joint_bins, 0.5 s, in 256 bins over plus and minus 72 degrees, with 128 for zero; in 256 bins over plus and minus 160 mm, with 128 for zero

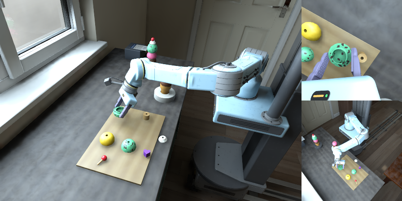R joints -74 78 -80 93 86 75 93, 603 377 830, 40 33 -85, 64 -77 1, 57. Torso joints 461. Camera 302 1021 1398, 19 -78 -60, -96 -28 6

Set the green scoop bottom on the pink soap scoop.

119 106 124 165 118 136 90 181 127
